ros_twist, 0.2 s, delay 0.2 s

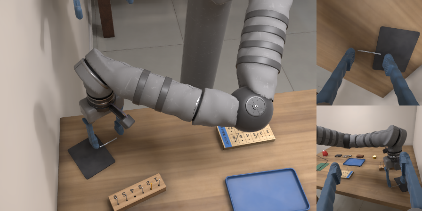R 399 69 294, 2 100 -7, 100 -2 2, 124. L 516 264 37, 4 0 -100, 99 10 4, 61. Camera 638 745 818, -30 -51 -80, -87 50 1

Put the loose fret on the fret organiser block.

right_twist: {linear: {x: 0.000, y: 0.000, z: 0.000}, angular: {x: 0.00, y: 0.00, z: 0.00}}
right_gripper: {position: 0.124}
left_twist: {linear: {x: -0.002, y: 0.001, z: -0.005}, angular: {x: 0.00, y: 0.00, z: 0.00}}
left_gripper: {position: 0.061}
